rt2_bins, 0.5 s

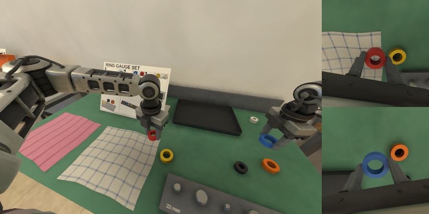R 501 -300 79, 1 -1 -100, -97 -23 -1, 54. L 386 143 84, 0 -1 -100, -26 -97 0, 42. Base. Camera 123 27 430, 77 24 -59, 30 -95 0

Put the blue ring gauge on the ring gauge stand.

0 41 199 128 128 129 122 153 126 129 128 128 128 128 181 128 128 128
